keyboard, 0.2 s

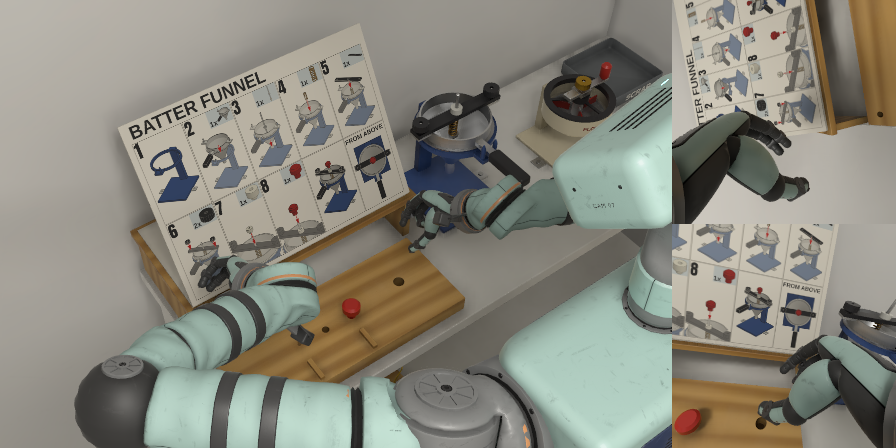R 102 1075 920, -53 84 -11, -21 -1 98, 26, tips 13 13 104, 13 66 105, 5 36 62. L -191 1012 748, -71 71 -3, 4 0 -100, 40, tips 12 -13 104, 18 -66 106, 3 -65 105. Base. Camera 1230, -1 75 66, 100 1 0

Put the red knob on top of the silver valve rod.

R> a24 f20 s34 q5
